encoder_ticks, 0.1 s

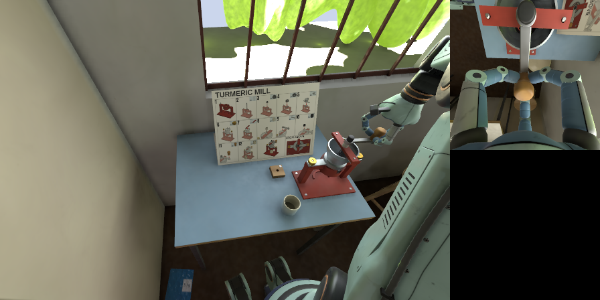R joints 58 21 89 13 68 -22, 279 -406 227, 2 8 -100, 76 -65 -4, 16, tips 0 -18 131, 13 7 132, -13 8 132. Torso joints 192. Base. Camera 49 183 676, 60 -23 -77, -35 -94 0
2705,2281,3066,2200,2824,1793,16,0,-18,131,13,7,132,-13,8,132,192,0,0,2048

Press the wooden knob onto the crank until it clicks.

2709,2292,3059,2210,2833,1785,1,0,1,118,-11,-7,108,10,-7,109,192,0,0,2048
